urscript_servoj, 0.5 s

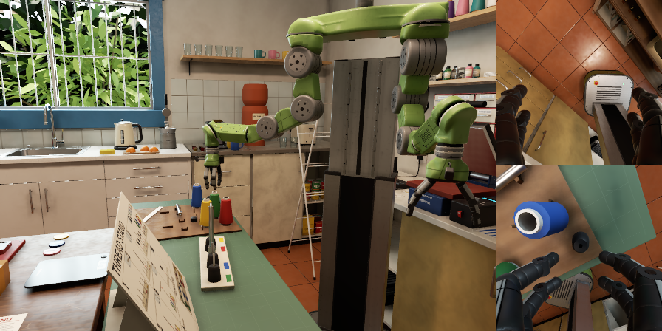R joints 93 -8 59 39 144 112 -148, 56 -631 107, 1 2 -100, -95 -31 -1, 49, tips 18 -33 147, 18 33 147, -18 32 146, -18 -32 147. L joints 18 -39 64 90 64 -153 136, 357 287 208, 0 0 -100, 0 -100 0, 126, tips 18 74 147, 18 -74 147, -18 -74 147, -18 74 147. Torso joints 847. Base. Camera 1312 240 484, -86 -47 -18, -48 88 1
servoj([1.6306, -0.1364, 1.0349, 0.6882, 2.5096, 1.9564, -2.5868]) # right
rq_move(155) # right
set_thumb([0.018, -0.033, 0.147]) # right
set_index([0.018, 0.033, 0.147]) # right
set_middle([-0.018, 0.032, 0.146]) # right
set_ring([-0.018, -0.032, 0.147]) # right
servoj([0.3151, -0.6748, 1.1107, 1.5631, 1.1164, -2.6620, 2.3714]) # left
rq_move(0) # left
set_thumb([0.018, 0.074, 0.147]) # left
set_index([0.018, -0.074, 0.147]) # left
set_middle([-0.018, -0.074, 0.147]) # left
set_ring([-0.018, 0.074, 0.147]) # left
set_torso([0.847])
set_base([0.000, 0.000, 0.0000])

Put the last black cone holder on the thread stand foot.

servoj([1.6301, -0.1157, 0.9829, 0.6834, 2.5347, 1.8953, -2.5541]) # right
set_thumb([0.018, -0.033, 0.146]) # right
set_index([0.018, 0.033, 0.146]) # right
set_middle([-0.018, 0.033, 0.146]) # right
set_ring([-0.018, -0.033, 0.147]) # right
servoj([0.3132, -0.6754, 1.1103, 1.5643, 1.1145, -2.6618, 2.3723]) # left
set_base([0.000, 0.000, -0.0001])
